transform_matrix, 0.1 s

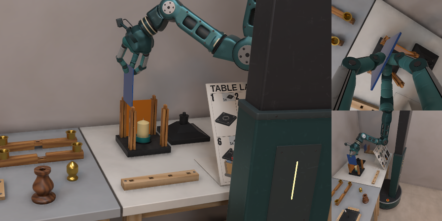R 342 314 1034, 45 14 -88, 15 -99 -8, 1, tips 0 -11 153, 6 4 152, -7 4 152. Base. Camera -1012 539 1350, 92 -24 -31, -23 -97 5
matrix: 0.879 0.148 0.454 0.342 0.094 -0.986 0.138 0.314 0.468 -0.078 -0.880 1.034; gripper: 0.001; thumb: 0.000 -0.011 0.153; index: 0.006 0.004 0.152; middle: -0.007 0.004 0.152
base: 0.000 0.000 0.000

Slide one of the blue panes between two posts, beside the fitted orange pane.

matrix: 0.879 0.148 0.454 0.342 0.095 -0.986 0.138 0.314 0.468 -0.078 -0.880 1.028; gripper: 0.000; thumb: -0.001 0.000 0.147; index: -0.003 -0.002 0.146; middle: 0.000 -0.003 0.147
